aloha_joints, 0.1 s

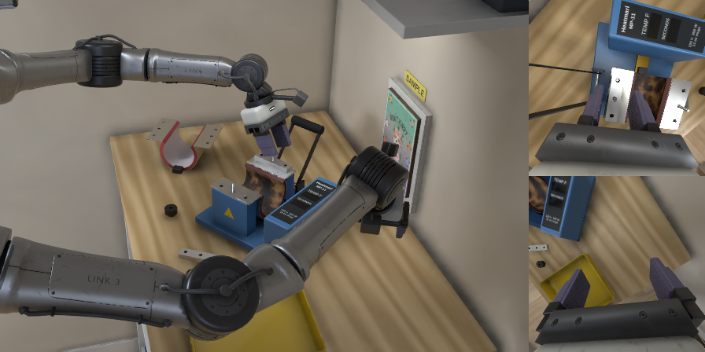R joints 70 11 -52 55 -111 79 -33, 715 -56 235, 20 44 -88, 91 -41 0, 94. L joints 64 47 -65 74 -94 68 -33, 651 335 167, 27 -34 -90, -79 -61 0, 40. Torso joints 523. Camera 275 -979 1003, 21 80 -56, 97 -25 2
[1.115, 0.827, -1.132, 1.283, -1.649, 1.184, -0.572, 0.43, 1.219, 0.194, -0.913, 0.952, -1.932, 1.380, -0.577, 1.00, 0.523]

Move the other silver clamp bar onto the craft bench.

[1.086, 0.816, -1.137, 1.259, -1.656, 1.151, -0.592, 0.43, 1.219, 0.194, -0.913, 0.951, -1.932, 1.380, -0.577, 1.00, 0.523]
